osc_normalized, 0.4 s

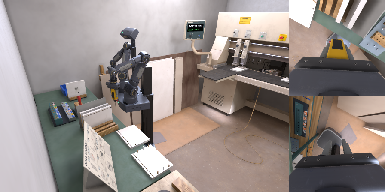R 151 -417 157, 0 0 -100, -71 -71 0, 34. L 243 299 261, 0 2 -100, 68 -73 -1, 42. Base. Camera 397 1768 946, -26 -86 -43, -96 29 -1

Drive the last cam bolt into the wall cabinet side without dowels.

[0.003, 0.000, -0.001, 0.000, 0.000, 0.000, 0.38, 0.289, -0.521, -0.018, -0.003, 0.004, 0.169, 0.42, 0.000, 0.000, 0.000]
